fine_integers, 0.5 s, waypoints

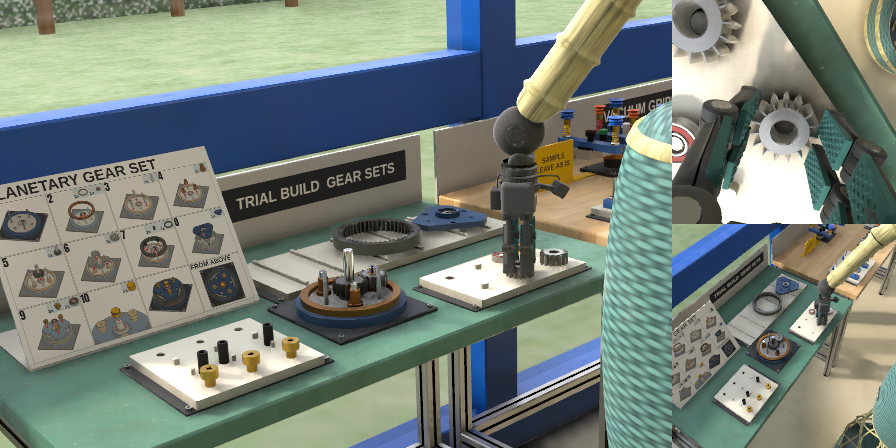R 543 -417 49, 0 0 -100, -37 93 0, 48. Camera -224 1076 615, 59 -75 -28, -79 -61 -6
54299,-41676,4902,-5889,30858,-9,4768

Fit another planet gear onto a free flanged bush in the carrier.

55639,-40160,8359,-5815,30870,-8,3787
